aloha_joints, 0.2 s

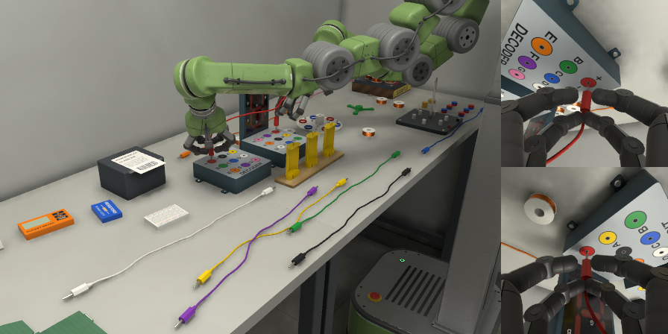R joints -58 18 29 71 134 110 68, 433 291 94, 38 29 -88, -67 75 -5, 12, tips 18 -14 131, 18 14 130, -18 6 144, -18 -7 144. L joints 60 41 28 28 154 144 -65, 450 591 91, 29 -46 -84, 74 66 -11, 12, tips 18 14 131, 18 -14 130, -18 -8 144, -18 6 144. Torso joints 670. Base. Camera -281 1402 560, 54 -72 -43, -80 -60 0
[1.041, 0.710, 0.494, 0.495, 2.687, 2.512, -1.135, 0.09, 0.018, 0.014, 0.131, 0.018, -0.014, 0.130, -0.018, -0.008, 0.144, -0.018, 0.006, 0.144, -1.018, 0.312, 0.503, 1.237, 2.343, 1.924, 1.182, 0.09, 0.018, -0.014, 0.131, 0.018, 0.014, 0.130, -0.018, 0.006, 0.144, -0.018, -0.007, 0.144, 0.670, 0.000, 0.000, 0.000]

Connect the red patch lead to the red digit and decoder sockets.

[1.037, 0.705, 0.489, 0.504, 2.695, 2.502, -1.124, 0.09, 0.018, 0.014, 0.130, 0.018, -0.014, 0.130, -0.018, 0.001, 0.141, -0.018, -0.001, 0.141, -1.017, 0.323, 0.489, 1.225, 2.354, 1.903, 1.195, 0.09, 0.018, -0.014, 0.130, 0.018, 0.014, 0.130, -0.018, -0.001, 0.140, -0.018, 0.001, 0.140, 0.670, 0.000, 0.000, 0.000]
